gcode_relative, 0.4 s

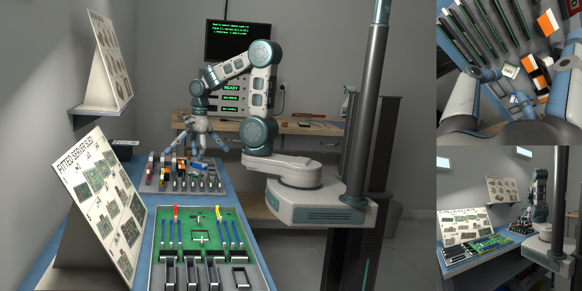R 408 -235 99, 0 0 -100, 26 -97 0, 46, tips 0 -32 157, 124 0 138, 0 33 158, -124 0 138. Base. Camera 513 1277 486, -12 -97 -22, -99 11 7

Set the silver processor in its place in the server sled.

G91 G1 X-0.1 Y0.0 Z-0.1 A0.0 B0.0 C-1.6 S45.7
